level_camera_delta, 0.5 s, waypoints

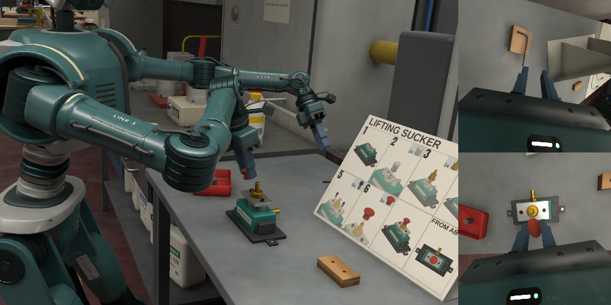R 63 393 1073, 29 94 18, 49 1 -87, 24. L 303 411 1378, 37 81 -46, 5 -51 -86, 26. Base. Camera 547, 1 31 95, 100 -5 0

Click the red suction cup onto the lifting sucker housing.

R525513519500500500476 L500500500
